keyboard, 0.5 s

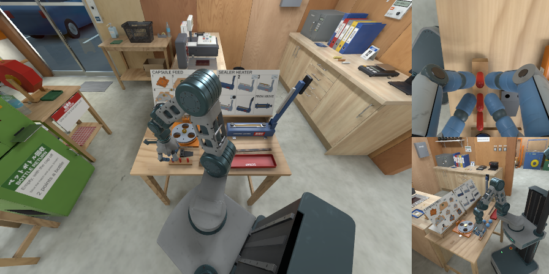R -197 669 415, 0 100 0, 71 0 71, 24, tips 0 -22 156, 22 0 156, 0 21 156, -21 0 156. Base. Head -52 50. Camera 746, 0 77 64, 100 0 0

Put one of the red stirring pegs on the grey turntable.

> d1 f21 z3 thumb 0 -2 1 index 3 0 2 middle 0 4 2 ring -4 0 2
